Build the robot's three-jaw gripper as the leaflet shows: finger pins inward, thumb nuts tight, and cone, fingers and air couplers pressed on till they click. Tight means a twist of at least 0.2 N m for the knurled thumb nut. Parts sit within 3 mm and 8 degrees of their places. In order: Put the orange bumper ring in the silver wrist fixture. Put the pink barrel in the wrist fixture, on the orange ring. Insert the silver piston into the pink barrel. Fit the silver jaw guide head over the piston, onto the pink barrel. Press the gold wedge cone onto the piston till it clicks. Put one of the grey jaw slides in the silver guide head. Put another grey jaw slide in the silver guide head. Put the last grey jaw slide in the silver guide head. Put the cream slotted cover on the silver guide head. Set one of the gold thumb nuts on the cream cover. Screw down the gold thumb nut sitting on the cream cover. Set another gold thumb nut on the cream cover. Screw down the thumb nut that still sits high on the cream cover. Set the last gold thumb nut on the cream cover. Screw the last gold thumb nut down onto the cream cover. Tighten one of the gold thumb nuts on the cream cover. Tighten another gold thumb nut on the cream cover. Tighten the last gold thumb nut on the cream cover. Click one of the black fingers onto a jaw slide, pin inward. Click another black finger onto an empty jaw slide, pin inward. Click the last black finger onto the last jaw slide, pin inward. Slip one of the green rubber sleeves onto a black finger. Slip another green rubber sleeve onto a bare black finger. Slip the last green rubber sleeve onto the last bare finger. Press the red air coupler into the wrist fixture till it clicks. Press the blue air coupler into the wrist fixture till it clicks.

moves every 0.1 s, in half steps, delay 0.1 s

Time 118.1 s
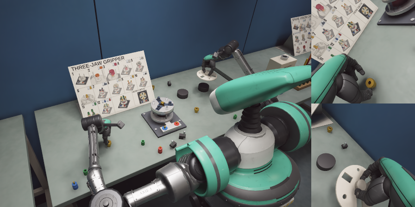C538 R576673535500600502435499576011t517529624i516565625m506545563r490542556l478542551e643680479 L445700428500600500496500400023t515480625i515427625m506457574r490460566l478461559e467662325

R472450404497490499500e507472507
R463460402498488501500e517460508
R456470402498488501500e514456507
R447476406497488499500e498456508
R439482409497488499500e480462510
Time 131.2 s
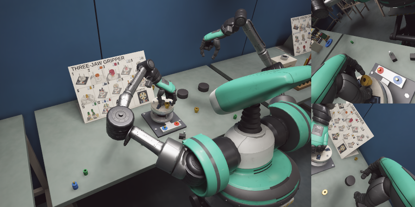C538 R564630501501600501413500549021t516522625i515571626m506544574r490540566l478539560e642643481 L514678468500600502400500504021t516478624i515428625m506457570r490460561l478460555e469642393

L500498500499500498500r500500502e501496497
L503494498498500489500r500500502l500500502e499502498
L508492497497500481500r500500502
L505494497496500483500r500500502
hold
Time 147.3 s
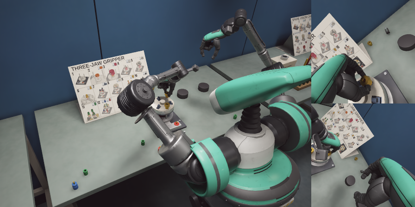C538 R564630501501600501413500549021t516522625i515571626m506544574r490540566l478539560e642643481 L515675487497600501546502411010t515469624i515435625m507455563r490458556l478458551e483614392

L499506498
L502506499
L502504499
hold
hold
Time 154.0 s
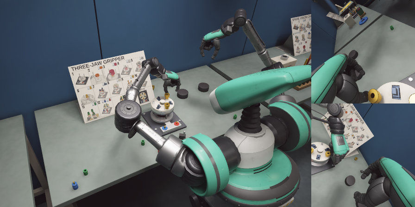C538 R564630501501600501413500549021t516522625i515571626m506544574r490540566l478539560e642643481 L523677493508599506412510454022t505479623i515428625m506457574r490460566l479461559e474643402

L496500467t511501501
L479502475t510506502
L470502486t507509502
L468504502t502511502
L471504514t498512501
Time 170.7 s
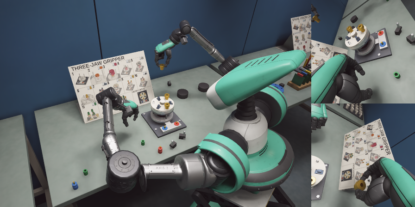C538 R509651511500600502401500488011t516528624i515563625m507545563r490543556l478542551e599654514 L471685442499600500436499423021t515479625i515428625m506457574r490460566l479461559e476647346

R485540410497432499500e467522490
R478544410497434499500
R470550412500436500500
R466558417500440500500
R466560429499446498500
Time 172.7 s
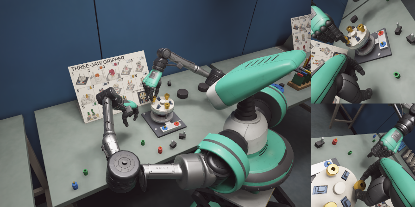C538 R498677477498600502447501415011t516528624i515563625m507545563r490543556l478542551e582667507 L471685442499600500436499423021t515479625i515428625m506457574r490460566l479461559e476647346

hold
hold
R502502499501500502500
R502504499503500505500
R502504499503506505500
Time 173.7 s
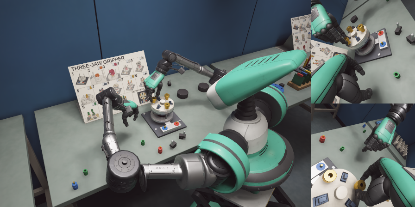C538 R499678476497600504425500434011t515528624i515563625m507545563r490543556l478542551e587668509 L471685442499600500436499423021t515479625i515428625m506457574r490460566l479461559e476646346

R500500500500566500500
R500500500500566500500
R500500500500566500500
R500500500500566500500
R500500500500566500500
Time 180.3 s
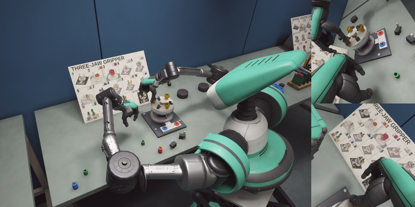C538 R489677479491599506415489552029t523514625i515572626m506544574r490540566l479539559e583662507 L471685442499600500436499423021t515479625i515428625m506457574r490460566l479461559e476646346

R526500526t492510499
R531500518t486508499
R534500504t483500500
R530504488t485492501
R519502474t490486502
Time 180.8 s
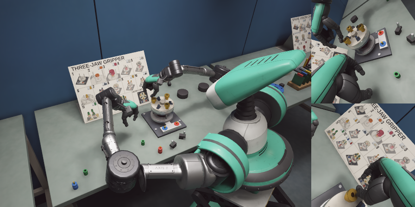C538 R494677483490599506416488553008t518536622i515572626m506544574r490540566l479539559e588663510 L471685442499600500436499423021t515479625i515428625m506457574r490460566l479461559e476646346

R504502466t495484502
R489500469t501487502e483492492
R478500476t506491502
R472500490t509497501
R471502502t512503501
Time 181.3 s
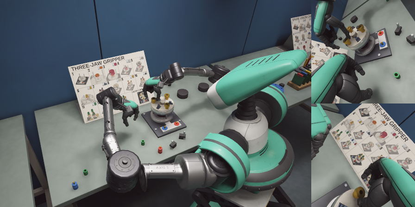C538 R494677477491599506415489552032t504512624i515572626m506544574r490540566l479539559e585662509 L472685442499600500436499424021t515479625i515428625m506457574r490460566l479461559e476646346

R475502516t511509501
R484502527t508514500
R497502533t503517499
R513502535t497517498
R526500526t494511499
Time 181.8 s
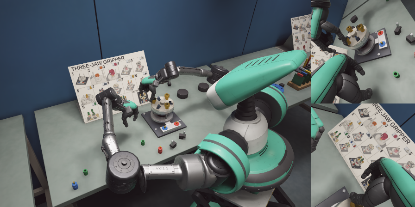C538 R489678480491599506415489552027t524517625i515572626m506544574r490540566l479539559e583662508 L471685441499600500436500423021t515479625i515428625m506457574r490460566l479461559e476646346

R533498514
R531500497t490497501
R527502483t490492502
R522502467t492487502
R517502460t497483503
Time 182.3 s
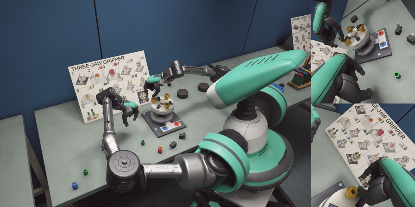C538 R496677482490599506416488553008t511536622i515572626m506544574r490540566l479539559e588663510 L471685442499600500436499424021t515479625i515428625m506457574r490460566l479461559e476646346

R510502467t502482503
Rt507486503
Rt505497501
Rt504503500
hold
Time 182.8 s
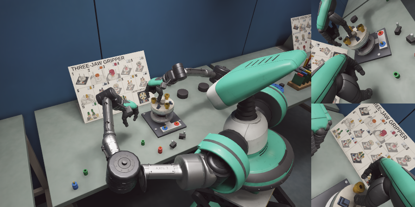C538 R498678477490599506415489552027t513517625i515572626m506544574r490540566l479539559e587664510 L471685442499600500436499423021t515479625i515428625m506457574r490460566l479461559e476646346

Rt501503500
R499500498
R485502495t500501500
R470502493e477492491
R466500498e479490490
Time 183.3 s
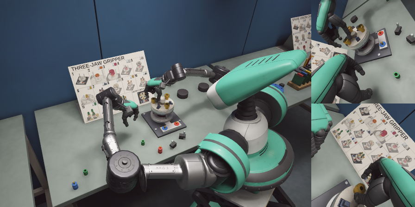C538 R496678477491599506415489552025t514519625i515572626m506544574r490540566l479539559e586664509 L471685442499600500436499423021t515479625i515428625m506457574r490460566l479461559e476646346

R469500511t501504499
R476500522t501507499
R486502530t499509499
R500500533t496509499
R514500534t493507499
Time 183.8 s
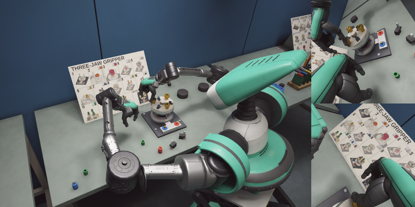C538 R489678479491599506415489552024t522520625i515572626m506544574r490540566l479539559e583662507 L471685442499600500436499423021t515479625i515428625m506457574r490460566l479461559e476646346

R529500531t490504499
R537502524t490498500
R526502512t493494501
R509500503t500494501
R500500500500500500500t503495501
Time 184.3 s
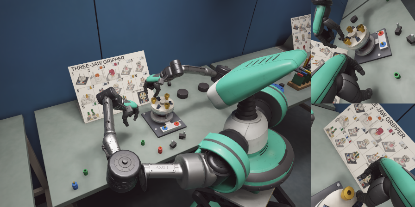C538 R495678485490599506415489552018t511525624i515572626m506544574r490540566l479539559e590663511 L472685442499600500436499424021t515479625i515428625m506457574r490460566l479461559e476646346

hold
Rt502499500
hold
hold
hold
Lt500501500i500498500m500500501
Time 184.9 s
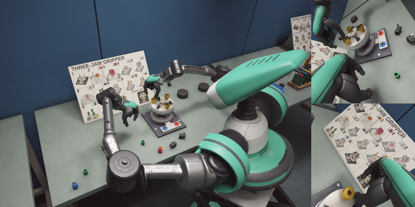C538 R495678485490599506415489552022t515522624i515572626m506544574r490540566l479539559e590664511 L471685442499600500436499423021t515479625i515428625m506457574r490460566l479461559e476646346

Lt500508501i501490502m500499511
Lt500520501i503479502m499485535
Lt500528499i507474499m498463546
Lt500525497i505480497m500443536
Li505488497m501458515
Lm502474502
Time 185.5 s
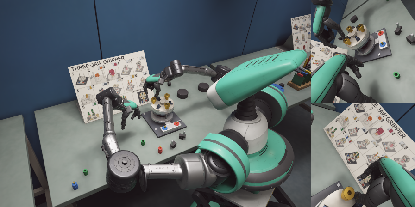C538 R495678485490599506415489552022t515522624i515572626m506544574r490540566l479539559e590664511 L471685442499600500436499423081t515506624i521400626m504421623r490460566l479461559e476646346

Lm501489499
hold
hold
hold
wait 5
R500480500 L509494503500490500500t500489501i500509501m500506500
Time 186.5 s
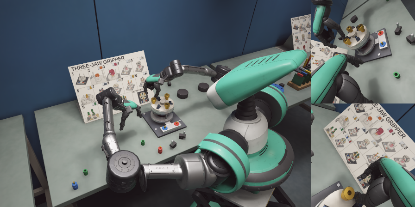C538 R495678485490599506415489552022t515522624i515572626m506544574r490540566l479539559e590664511 L471685442499600500436499423096t515512623i523395624m506394625r490460566l479461559e476646346

R503462501500498500500 L518490510500478500500t500483501i500515501m500512500
R515452509500490500500 L530484517500462500500t500484501i500514500m500512500
R532458524499478498500 L540480522500450500500t500487500i500512500m500512500
R555476548498460497500e577500527 L546474527501442502500t500487500i500513500m500512500
R573498562498446497500 L550476530501438502500t500488500i500513500m500512500
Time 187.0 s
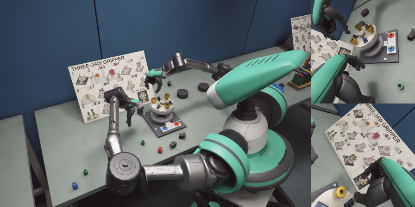C538 R497671487490599506413489548022t515522624i515572626m506544574r490540566l479539559e592661512 L475683444499600500452499412072t515495624i523410625m506406625r490460566l479461559e477644343

R583514570500440496500 L550476530500436500500t500489500i500512500m500512500
R583522570498438494500 L550476530502436499500t500497500i500505500m500512500e510454512
R580528570498438494500 L549476528502434499500t500498500i500504500m500505500
R579532568500438496500 L549478528502434499500t500498500m500504500
R580534570500440496500 L549480528500436500500t500501500i501500500m501500500
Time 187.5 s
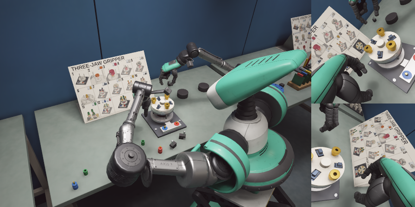C538 R518673504494600501400494496022t515522624i515572626m506544574r490540566l479539559e619666516 L489676453499600500512500401040t515481624i523427625m506426625r490460566l479461559e479634345

R579536568501440494500 L549480528500436500500t500497500i500502500m500503500e522436564
R577538564501442494500 L547482529500436500500t500499500i501500500m500501500e530434573
R571536559501446494500 L547482529500434500500t500496500i500502500m500502500e536438582
R555528545501458494500 L549486528500434500500t500499500i500499500m500500501e542444587
R537518531502472496500 L549486528500436500500m500499500e550448589
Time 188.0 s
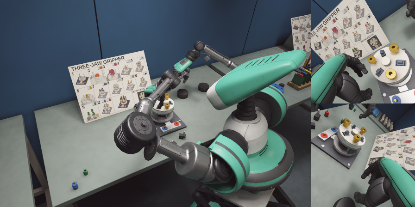C538 R538683521498600500415499447022t515522624i515572626m506544574r490540566l479539559e630669515 L502671460499600500565501424035t515479624i524429625m506428625r490460566l479461559e485619362

R520512516501486497500 L546494527500440500500m500499500e552458588
L542500525500444500500e550470582
R502500499 L534510519500458500500e540482562
L521518510500474500500
L508514505500486500500
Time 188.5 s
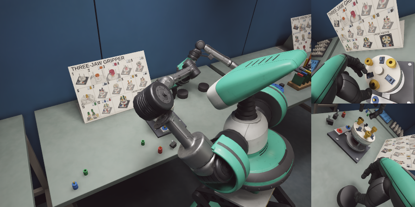C538 R543685525500600501423500436022t515522624i515572626m506544574r490540566l479539559e631669515 L513671467499600500594501465035t515478624i524428625m506428625r490460566l479461559e498609383

hold
hold
hold
L502510499
L500522500
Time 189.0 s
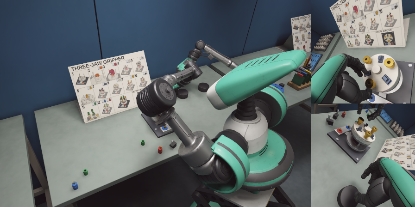C538 R543685525500600501423500436022t515522624i515572626m506544574r490540566l479539559e631669515 L514672467499600500596501471035t515478624i524428625m506428625r490460566l479461559e499609386

L500530500
L500530500
L502520499
hold
hold
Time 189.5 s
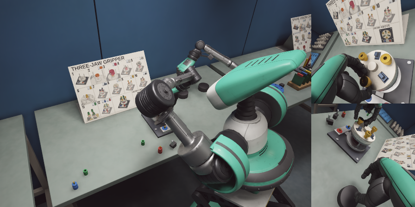C538 R543685525500600501423500436022t515522624i515572626m506544574r490540566l479539559e631669515 L514679467499600500596501471035t515478624i524428625m506428625r490460566l479461559e498611387

Lt500498500i500502500m500503500
Lt500495500i500505500m500505500
Lm500505500
Lt500496500i500505500m500505500
Lt500496500i500505500m500505500
Lt500496500i500505500m500505500
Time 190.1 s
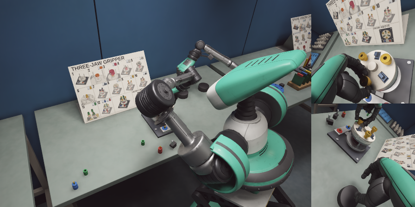C538 R543685525500600501423500436022t515522624i515572626m506544574r490540566l479539559e631669515 L514679467499600500596501471024t515473624i524434625m506434625r490460566l479461559e498611387

Lt500499500i500505500m500501500
Li500501500m500502499
Lt501484495i499507497m499509496r500500499l500500499
Lt503470488i498513495m499515493r500500497l501500497
Li498513495
Lm500514494r500500497l501499497
Li497513495r500500497
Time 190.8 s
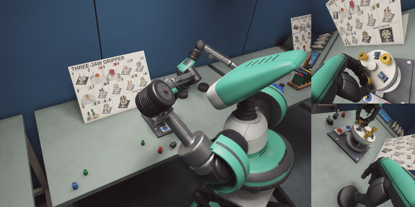C538 R543685525500600501423500436022t515522624i515572626m506544574r490540566l479539559e631669515 L514679467499600500596501471017t516470624i524438625m506437625r490460563l479461557e498611387

Ll500500498
Lr500500497l500500498
L500498500500506500500
L500498500500526500500r500499497l500499498
L500498500502548499500
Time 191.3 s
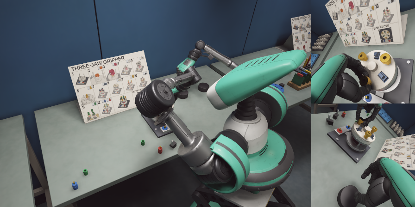C538 R543685525500600501423500436022t515522624i515572626m506544574r490540566l479539559e631669515 L514679467499600500595501467017t516470624i524438625m506437625r490460559l479460554e498611387

L500498500502560499500e466514451
L500498500500564500500r500499499l500499498
L500498500500564500500
L500498500500562500500t502470488i498514495r500499499l500499499e465530453
L500498500500562500500r500499499
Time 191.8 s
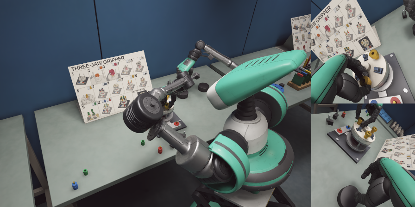C538 R543685525500600501423500436022t515522624i515572626m506544574r490540566l479539559e631669515 L514679467499600500564501423017t516470624i524438625m506437625r490459557l478459551e489616376

L500498500500562500500t503467485i497516494m499516492
L501498502501562497500t503463482i497518493m499518491r499499499e473536465
L501498502501562497500t504462481i497519493m499519491
L500498500500564500500
L501498502500564500500
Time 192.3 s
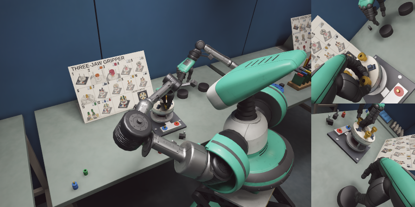C538 R543685525500600501423500436022t515522624i515572626m506544574r490540566l479539559e631669515 L514679467499600500513500401016t515470624i524439625m506438625r490457556l478458551e482625367

L501498502500562500500e482540495
L501498502500562500500
L501498502500564500500
L501498502499564498500e489540519
L503498501499564498500
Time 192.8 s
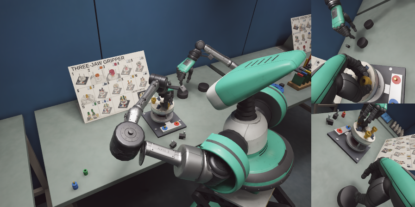C538 R543685525500600501423501436022t515522624i515572626m506544574r490540566l479539559e631669515 L514679467498600500458500409016t517470624i525439625m506438625r490457556l478458551e477636366

L503498501499564498500
L503498501500564500500e500528540
L503498501500564500500
L504498500498564501500t499462481i496519491
L504498500497560499500e512512552
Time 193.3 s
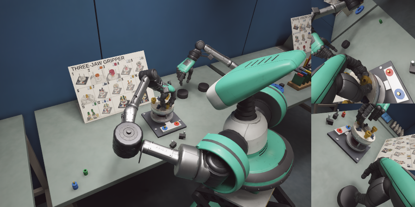C538 R543685525500600501423501436022t515522624i515572626m506544574r490540566l479539559e631669515 L514679467499600501416500446015t520469624i525438625m506439625r490457556l478458551e477644375

L504498500497548499500
L504498500497532499500
L502498499498524501500t496462481i496518493m499516492
L502498499500522500500
L503498501500522500500
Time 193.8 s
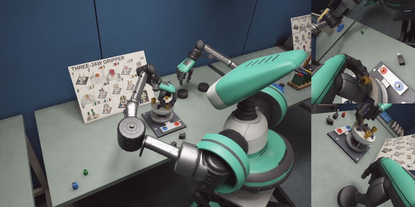C538 R543685525500600501423501436022t515522624i515572626m506544574r490540566l479539559e631669515 L514680467499600501403499477015t520469624i525439625m505439625r490457556l478458551e479647384

L503498501498522501500t495463481m501517491
L504498500498522501500
L504498500498522501500t494464482
L503498501498522501500e511494524
L503498501498522501500
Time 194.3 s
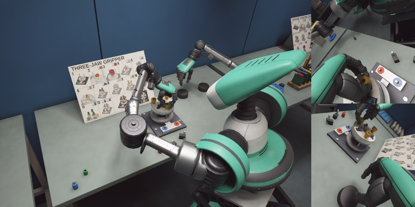C538 R543685525500600501423501436022t515522624i515572626m506544574r490540566l479539559e631669515 L514680467499600501400499495014t520468624i525439625m505439625r490457556l478458551e481648389

L504498500498524501500t493463481
L504498500498526501500
L500500500500496500500t492463481
hold
hold
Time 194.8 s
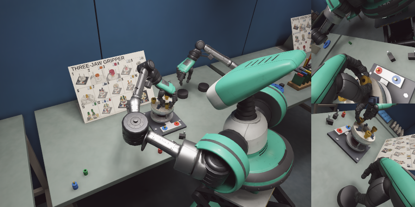C538 R543685525500600501423500436022t515522624i515572626m506544574r490540566l479539559e631669515 L514680467499600502400499503015t519468623i525439625m505438625r490457556l478458551e482648392

Lt493464482
hold
L504498502498504501500
L504498502498514501500
L507496503497524502500
